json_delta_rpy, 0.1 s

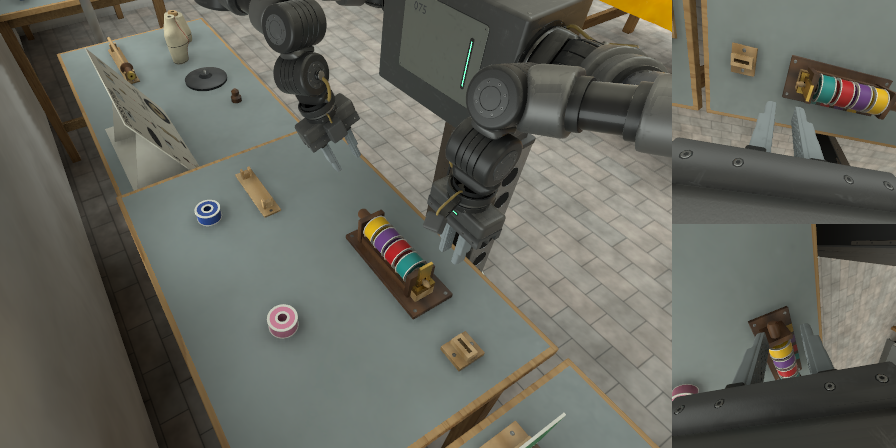R 360 5 180, -33 19 -93, -94 5 34, 38. L 367 313 198, 1 0 -100, -6 -100 0, 20. Camera 796 590 795, -38 -54 -75, -82 58 0

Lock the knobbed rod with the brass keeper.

{"right": {"position": {"x": 0.0, "y": -0.1, "z": 0.0}}, "left": {"position": {"x": -0.2, "y": 2.9, "z": 4.2}}}
